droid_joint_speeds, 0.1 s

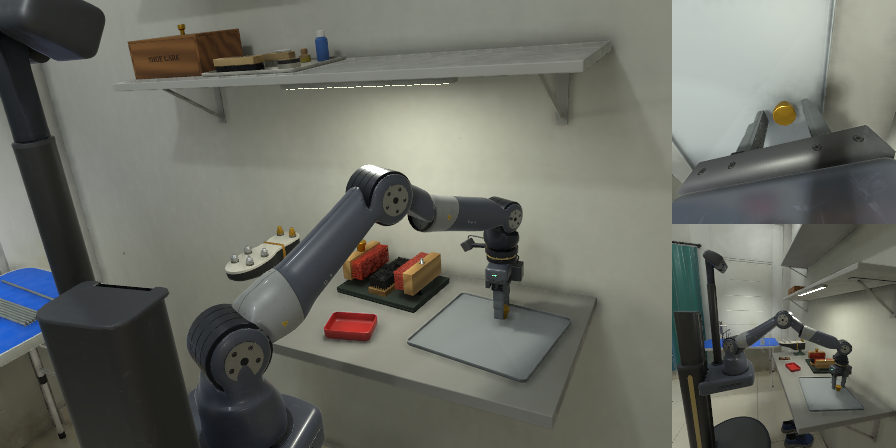R joints 36 66 41 0 73 -120, 574 -373 30, 0 0 -100, 99 -10 0, 51. Torso joints 494. Base. Camera -600 -501 697, 86 37 -35, 36 -93 -11

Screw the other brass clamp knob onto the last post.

[-0.03, -0.03, 0.05, -0.08, -0.05, 0.05, 0.90, 0.000, 0.000, 0.000, 0.00]
